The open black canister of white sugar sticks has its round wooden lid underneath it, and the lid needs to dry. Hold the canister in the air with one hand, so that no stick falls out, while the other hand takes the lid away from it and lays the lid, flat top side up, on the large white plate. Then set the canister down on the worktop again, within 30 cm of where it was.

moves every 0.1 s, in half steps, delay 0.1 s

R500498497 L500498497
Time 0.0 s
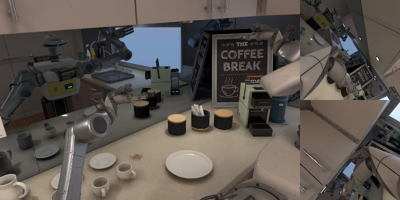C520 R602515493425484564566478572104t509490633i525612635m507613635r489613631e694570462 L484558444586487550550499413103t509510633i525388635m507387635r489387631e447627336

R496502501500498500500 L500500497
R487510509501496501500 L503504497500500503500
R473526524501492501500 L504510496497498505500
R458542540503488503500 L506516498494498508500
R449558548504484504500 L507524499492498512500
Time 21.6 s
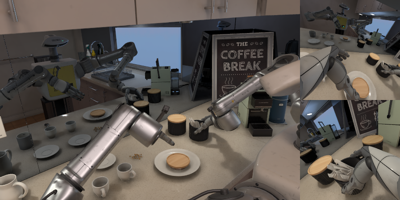C520 R557634515433563540551500586092t510496634i527605636m507604636r490602632e645555488 L503602440552567553571500430103t508517629i525380631m507380632r489380627e439599336

R501496499t489536499i498487502r500494501 L501500499
Rt489537499i498486502m500488500
Rt489538499
Rt489537499r501495500 L500498497
Rt489537499
R500498497t492531500i499487502m500490500
Rt491527501i499495501m500493500r501496501
Rt493507501i499509495m500505496r500504499
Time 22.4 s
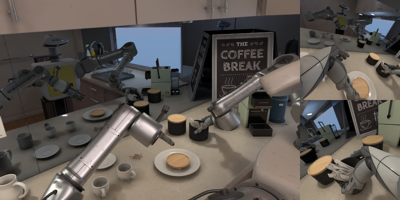C520 R557634515433563540551500586092t510496634i527605636m507604636r490602632e645555488 L503602440552567553571500430103t508517629i525380631m507380632r489380627e439600336

R501498499t492481492i500525486m500526488r500520492
Rt495467484i500535478m500534482r499531484
Ri499524484m499529481r499530482
Rt498481487
Rt499488490i499503496r500508494
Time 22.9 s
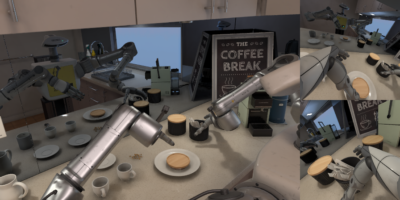C520 R558634515433563540551500586104t506468622i526640615m507640616r489635615e645555488 L503602440552567553571500430103t508517629i525380631m507380632r489380627e439600336

Rm500502498r500506495
Rt500499498i500502498
R502496496
R509490492
R518482487
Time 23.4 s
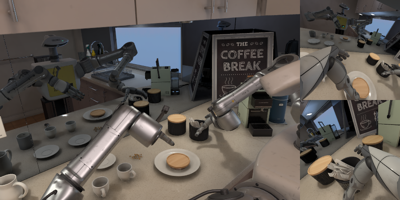C520 R558634515433563539551500586104t506461615i525642612m506643612r489643609e646555488 L503602440552567553571500430103t508517629i525380631m507380632r489380627e439600336

R535466477
R550452469e560474471
R557440465e572472460
R559434464
R555426465
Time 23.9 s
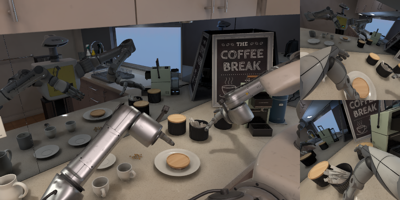C520 R569622508433563540551500586104t506461615i525642612m506643612r489643608e659550482 L503602440552567553571500430103t508517629i525380631m507380632r489380627e439600336

R549418468 L501498499500498500500
R543418473
R537426475 L500498497
R527444482
R515464490
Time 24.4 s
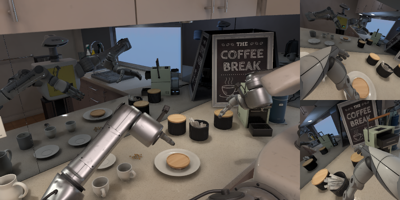C520 R582601501433563540551500586104t506461615i525642612m506643612r489643608e684550465 L503602440552567553572500430103t508517629i525380631m507380632r489380627e439600337

R506482495 L499500499
hold
hold
hold
hold
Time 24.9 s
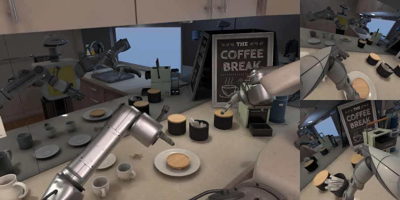C520 R583600501433563539551500586104t506461615i525642612m506643612r489643608e686550463 L503602440552567553572500430103t508517629i525380631m507380632r489380627e439600337

hold
hold
hold
hold
hold
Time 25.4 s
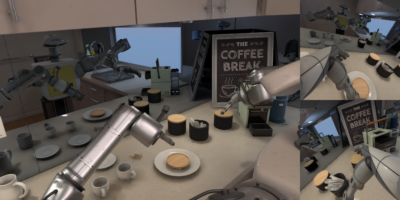C520 R583600501433563540551500586104t506461615i525642612m506643612r489643608e686550463 L503602440552567553572500430103t508517629i525380631m507380632r489380627e439600337

done
